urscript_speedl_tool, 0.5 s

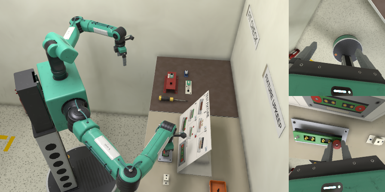R 102 1371 903, -1 100 0, 23 0 -97, 24. L -177 1209 1553, 0 100 0, 39 0 -92, 110. Base. Camera 1437, -1 71 70, 100 2 0

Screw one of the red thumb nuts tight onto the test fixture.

speedl(in_tool([-0.001, 0.001, 0.000, 0.01, 0.01, 2.24]), a=5) # right
rq_move(225) # right
speedl(in_tool([0.000, 0.000, 0.000, 0.00, 0.00, 0.00]), a=5) # left
rq_move(0) # left
set_base([0.000, 0.000, 0.000])
